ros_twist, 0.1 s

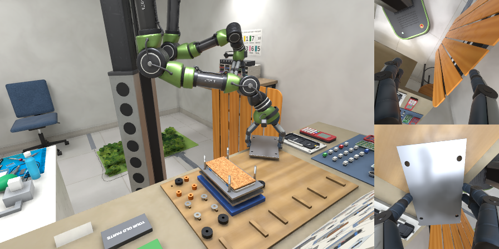R 474 -181 28, 0 0 -100, -99 11 0, 95, tips 0 -56 145, 12 55 147, -12 55 147. L 372 261 209, 0 0 -100, 38 92 0, 126, tips 0 75 145, 12 -74 147, -12 -74 147. Base. Camera 377 -976 429, -23 90 -37, 97 22 -7

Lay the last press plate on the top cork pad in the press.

right_twist: {linear: {x: -0.065, y: -0.168, z: 0.124}, angular: {x: 0.02, y: 0.00, z: -1.34}}
right_gripper: {position: 0.080}
right_thumb: {thumb_x: 0.000, thumb_y: 0.000, thumb_z: 0.000}
right_index: {index_x: 0.000, index_y: 0.000, index_z: 0.000}
right_middle: {middle_x: 0.000, middle_y: 0.000, middle_z: 0.000}
left_twist: {linear: {x: 0.000, y: 0.000, z: 0.000}, angular: {x: 0.00, y: 0.00, z: 0.00}}
left_gripper: {position: 0.126}
left_thumb: {thumb_x: 0.000, thumb_y: 0.000, thumb_z: 0.000}
left_index: {index_x: 0.000, index_y: 0.000, index_z: 0.000}
left_middle: {middle_x: 0.000, middle_y: 0.000, middle_z: 0.000}
cmd_vel: {linear: {x: 0.000, y: 0.000}, angular: {z: 0.00}}
